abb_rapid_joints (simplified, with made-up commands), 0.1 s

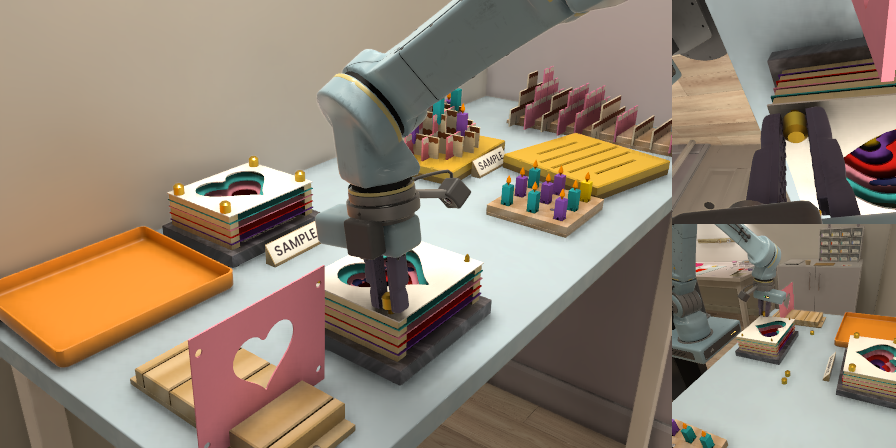R joints 11 20 6 108 -23 73 -112, 479 -43 889, -16 1 -99, 99 -2 -16, 14. Torso joints 365. Base. Camera 114 467 1264, 59 -69 -42, -76 -65 -2
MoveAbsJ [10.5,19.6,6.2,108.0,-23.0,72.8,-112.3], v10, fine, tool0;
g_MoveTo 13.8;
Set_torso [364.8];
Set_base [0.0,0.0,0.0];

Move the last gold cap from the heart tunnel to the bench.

MoveAbsJ [10.5,18.5,6.2,107.3,-23.6,74.5,-112.8], v50, fine, tool0;
g_MoveTo 0.0;
Set_base [-0.1,0.0,0.0];
